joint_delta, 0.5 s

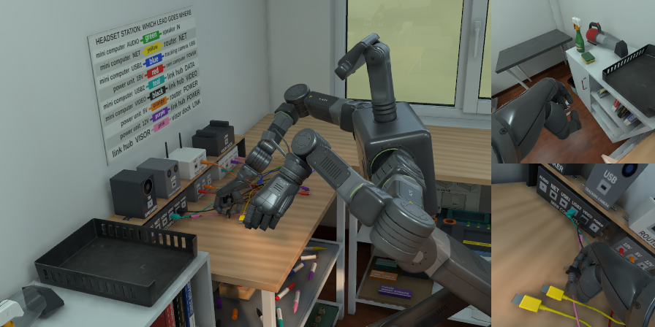R joints 102 54 -118 114 -141 51 -84, 521 -212 8, 3 17 -99, 99 -14 0, 1, tips 18 34 107, 19 57 108, 6 44 64, -10 41 58, -21 40 52. L joints 138 81 -101 140 -108 100 -61, 400 335 268, 35 -22 -91, -53 -85 0, 7, tips 17 -31 107, 18 -62 108, 6 -43 74, -10 -40 66, -22 -39 60. Torso joints 189. Base. Camera 331 1512 907, 6 -92 -38, -100 -5 -6

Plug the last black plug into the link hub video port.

R486432509484492531549499t503526481i506475480m500500499r499501499l500501499 L498500499500498499501499t500500500i500500500m500500500r500500500l500500500 T501 B500500500
